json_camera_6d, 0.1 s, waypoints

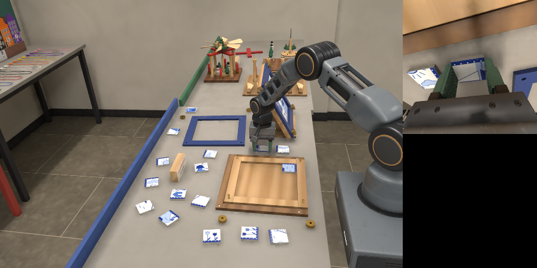R 243 51 1388, 9 86 50, -96 -5 26, 49. Base. Camera 775, -9 -86 -50
{"arm": {"position": [0.243, 0.051, 1.388], "rotation": [-0.250, 0.511, -0.823, -0.964, -0.050, 0.262], "gripper": 0.049}, "base": [0.000, 0.000, 0.000]}

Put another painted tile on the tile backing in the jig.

{"arm": {"position": [0.240, 0.017, 1.368], "rotation": [-0.036, 0.510, -0.859, -0.995, 0.060, 0.077], "gripper": 0.043}, "base": [0.000, 0.000, 0.001]}
